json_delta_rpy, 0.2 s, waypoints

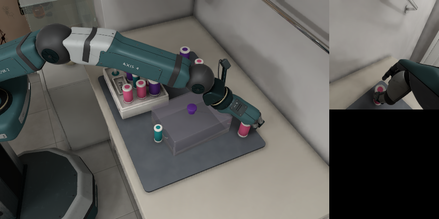R 842 -218 88, 41 31 -86, 61 -79 0, 24, tips 15 20 124, 15 74 125, 6 43 74. Base. Camera 498 -725 773, 12 64 -76, 99 -17 1

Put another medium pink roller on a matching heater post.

{"arm": {"position": {"x": -2.9, "y": 2.7, "z": -17.0}, "rotation": {"roll": 0.1, "pitch": 0.3, "yaw": 0.0}, "grip": 0.14, "thumb": {"thumb_x": 0.1, "thumb_y": 7.3, "thumb_z": 0.0}, "index": {"index_x": 0.1, "index_y": -8.2, "index_z": 0.1}, "middle": {"middle_x": -0.1, "middle_y": 0.4, "middle_z": -0.3}}}
